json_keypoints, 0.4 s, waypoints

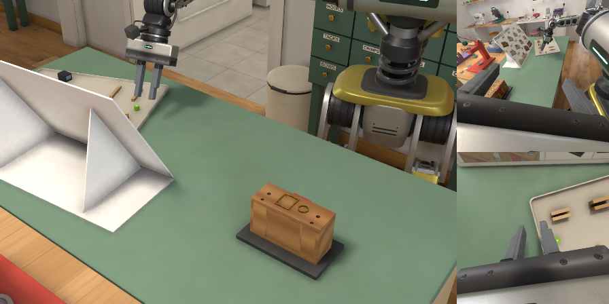R 268 -541 78, 46 -3 -89, 1 -100 4, 26. L 268 106 363, 9 -96 -26, -92 1 -38, 110. Base. Camera 1322 32 734, -78 -27 -57, -33 94 0
{"right": {"points": [213.1, -537.6, 184.6, 268.0, -518.6, 77.2, 268.4, -564.3, 79.0]}, "left": {"points": [256.6, 221.5, 394.1, 207.9, 106.7, 338.5, 327.9, 105.2, 388.4]}, "base": [0.0, 0.0, 0.000]}

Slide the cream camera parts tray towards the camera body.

{"right": {"points": [204.7, -555.3, 158.3, 257.5, -528.6, 51.5, 260.8, -574.2, 51.5]}, "left": {"points": [256.6, 221.3, 394.0, 207.9, 106.6, 338.4, 327.9, 105.1, 388.3]}, "base": [0.1, 0.0, 0.000]}
